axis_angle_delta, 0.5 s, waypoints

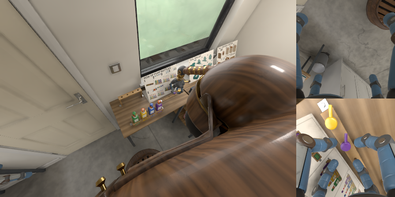R 496 -692 873, 0 0 -100, -20 98 0, 59, tips 0 -39 179, 39 0 179, 0 40 179, -40 0 179. L 366 514 1194, 0 0 -100, 0 -100 0, 195, tips 0 110 179, 110 0 179, 0 -110 179, -110 0 179. Base. Head -35 55. Camera 92 -42 1732, 47 -33 -82, -57 -82 0

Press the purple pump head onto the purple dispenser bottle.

right position: -0.1 0.0 -3.5; rotation: 0.10 0.18 -0.98 1.9; gripper: 4.2; thumb: 0.0 1.0 0.0; index: -1.2 0.0 -0.1; middle: 0.0 -0.8 0.0; ring: 0.9 0.0 0.0
left position: 0.0 0.0 0.0
base: 0.0 0.0 0.0
